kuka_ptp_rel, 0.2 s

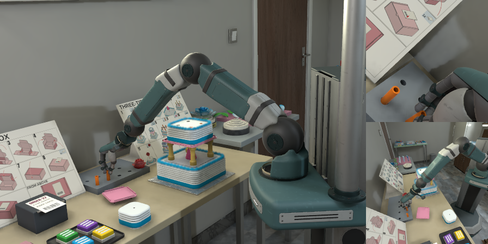R joints 36 51 83 1 0, 640 -408 825, 11 -8 -99, 80 -59 14, 5, tips 16 38 125, 24 57 126, 7 58 126. Torso joints 569. Base. Camera 332 1171 1413, 1 -97 -25, -100 1 -5

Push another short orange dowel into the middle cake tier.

PTP_REL {A1 -0.02, A2 -2.94, A3 0.30, A4 2.64, A5 0.01}
GRIP(0.0)
